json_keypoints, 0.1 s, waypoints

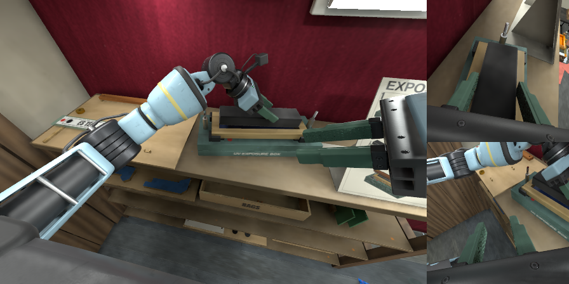R 389 -89 257, 28 77 -58, 94 -34 -1, 36. L 642 -73 133, 16 -78 -61, -98 -19 -1, 58. Base. Camera 212 16 427, 67 14 -73, 20 -98 0
{"right": {"points": [356.2, -180.9, 325.9, 363.0, -79.1, 256.8, 415.9, -98.5, 256.4]}, "left": {"points": [623.3, 20.5, 206.0, 603.8, -80.6, 132.9, 680.7, -65.6, 133.7]}, "base": [0.0, 0.0, 0.000]}

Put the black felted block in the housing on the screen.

{"right": {"points": [356.1, -181.0, 325.9, 362.9, -79.1, 256.8, 415.8, -98.5, 256.5]}, "left": {"points": [621.9, 17.8, 204.8, 607.1, -81.4, 130.1, 675.7, -67.4, 130.8]}, "base": [-0.2, -0.3, 0.000]}
